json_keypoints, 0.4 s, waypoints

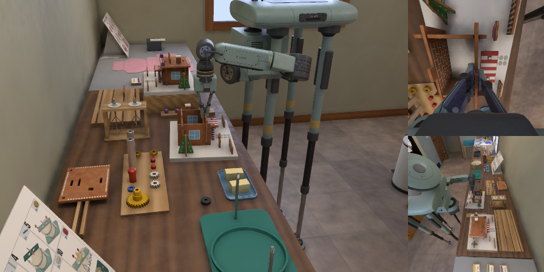R 438 276 122, 0 1 -100, -99 15 0, 5. Base. Camera 745 1558 678, -21 -87 -45, -97 23 1
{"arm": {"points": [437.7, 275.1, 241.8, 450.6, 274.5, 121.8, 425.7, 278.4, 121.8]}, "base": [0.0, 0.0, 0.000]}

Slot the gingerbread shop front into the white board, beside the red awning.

{"arm": {"points": [437.7, 275.6, 231.2, 448.1, 275.3, 111.2, 428.3, 278.4, 111.2]}, "base": [0.0, -0.2, 0.000]}
